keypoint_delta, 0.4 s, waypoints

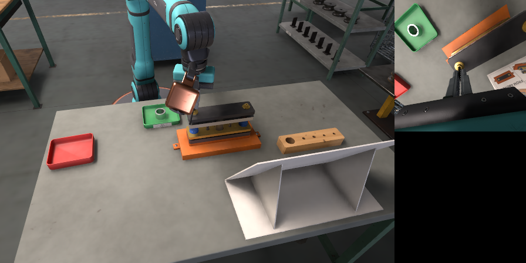R -4 479 627, 0 100 0, 99 0 -11, 5. Camera 668, 1 69 73, 100 -1 0

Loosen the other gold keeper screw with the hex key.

R511471504506499497495499499
